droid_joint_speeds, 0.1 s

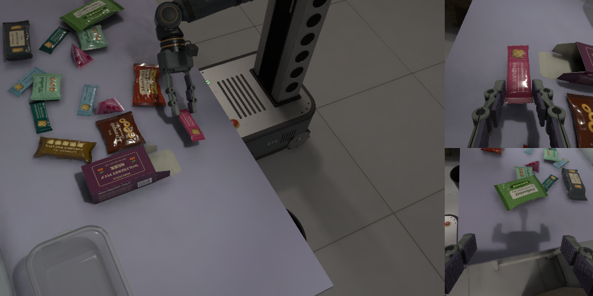R joints 6 42 77 94 -79 84, 498 -313 159, 27 74 -61, 96 -24 13, 106. L joints 9 -6 71 -62 -77 -66, 495 357 58, 16 80 -57, 95 2 30, 36. Torso joints 791. Camera 854 1053 1049, -33 -46 -83, -88 45 10

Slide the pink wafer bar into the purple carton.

[0.00, 0.00, 0.00, 0.00, 0.00, 0.00, 0.00, -0.44, 0.01, 0.43, -0.40, 0.64, 0.34, 0.68, 0.000]
